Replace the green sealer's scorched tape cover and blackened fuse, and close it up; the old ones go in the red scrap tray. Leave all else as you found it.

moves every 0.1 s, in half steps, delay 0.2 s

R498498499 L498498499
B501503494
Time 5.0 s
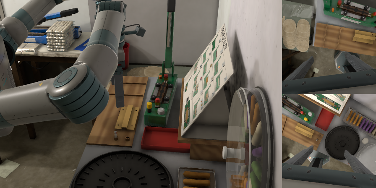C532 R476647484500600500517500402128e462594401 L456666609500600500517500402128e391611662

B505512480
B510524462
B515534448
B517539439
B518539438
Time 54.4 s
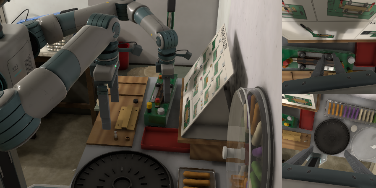C532 R472647457500600500489500401128e428598387 L520698556500600500480500402030e477621629

L498498500500598500500
hold
hold
L498498500
hold
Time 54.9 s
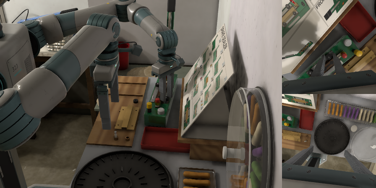C532 R472647457500600500489500401128e428598387 L520698556500600500426500433030e477623629

L498498500500500500500
hold
L498498500500500500479
hold
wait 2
L498498500500476500500
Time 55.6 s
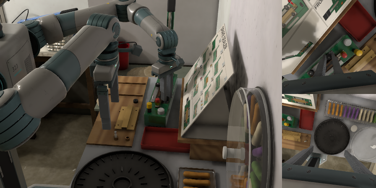C532 R472647457500600500489500401128e428598387 L520698556500600500425500433021e477623629

L498498500500432500500
L498500500500392500500e501496496
L498500500500368500500
L498500500500360500500
L498500500500358500500e500488494
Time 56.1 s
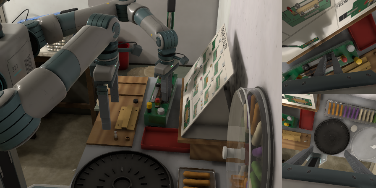C532 R472647457500600500489500401128e428598387 L520698556500600500466500406021e477622629

L498500500500358500500
L498500500500358498500
L498500500500356498500
L498500500500356498500
L498500500500356500500e500488494
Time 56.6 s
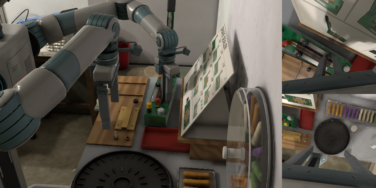C532 R472647457500600500489500401128e428598387 L520698556500600500562500422021e476619628

L498500500500358500500
L498500500500358498500
L498500500500358498500
L498500500500356498500e499486496
L498500500500356498500
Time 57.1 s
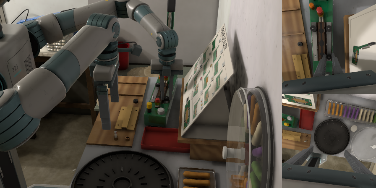C532 R472647457500600500489500401128e428598387 L520698556500600500599500512021e476617627

L498500500500356498500
L498500500500358498500
L498500500500358498500e500484492
L498500500500358498500
L498500500500356500500
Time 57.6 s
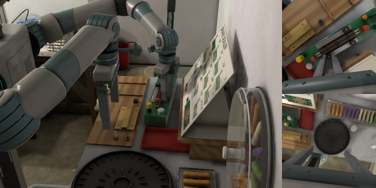C532 R472647457500600500489500401128e428598387 L520698556500600500541500591021e476614627

L498500500500356500500
L498500500500356500500
L498500500500358500500e501482487
L498500500500358500500
L498500500500358500500
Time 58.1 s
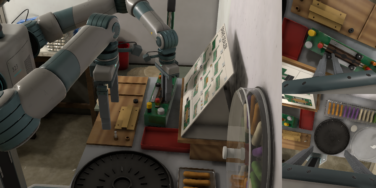C532 R472647457500600500489500401128e428598387 L520698556500600500443500582021e476610626

L498500500500356500500
L498500500500356500500e500478484
L498500500500380500500
L498500500500424500500
hold
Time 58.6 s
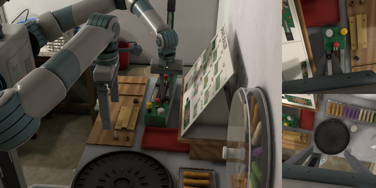C532 R472647457500600500489500401128e428598387 L520698556500600500400500497021e475605624

hold
hold
hold
L498500500500502500510
L498500500500502500509
hold
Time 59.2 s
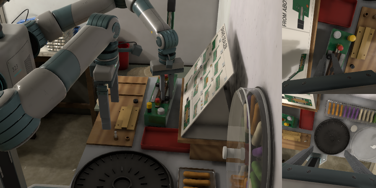C532 R472647457500600500489500401128e428598387 L520698556500600500402500481021e475604623

hold
L498498500500508498500
L499498502500546498500
L499498502500590500500
L499498502500622500500
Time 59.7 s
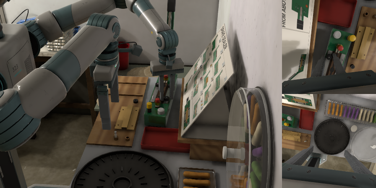C532 R472647457500600500489500401128e428598387 L520699556500600500401500484030e475604623

L498498500500636500500
L498498500500642500500e505522503
L498498500500644500500
L498498500500644500500
L498500500500642500500
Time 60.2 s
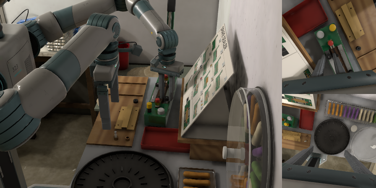C532 R472647457500600500489500401128e428598387 L520698556500600500425500566030e475609625

L498498500500642500500
L496500501500642500500e504518501
L498498500500644500500
L498498500500644500500
L498498500500644500500
